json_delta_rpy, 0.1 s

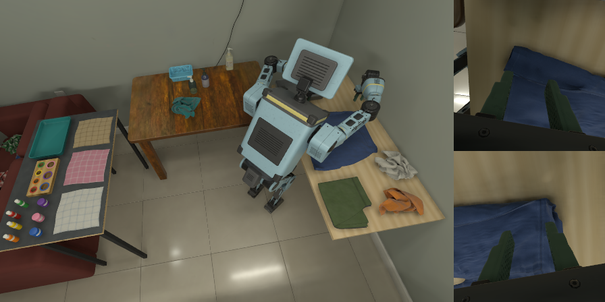R 676 -188 949, 1 0 -100, 78 -62 1, 39. L 417 88 943, 1 0 -100, 76 -65 0, 39. Base. Camera -850 -430 2207, 37 41 -83, 70 -71 -4

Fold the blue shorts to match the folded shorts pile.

{"right": {"position": {"x": 0.0, "y": 0.2, "z": -4.2}, "rotation": {"roll": 0.0, "pitch": 0.0, "yaw": 3.9}}, "left": {"position": {"x": -1.1, "y": -0.6, "z": -4.0}}}
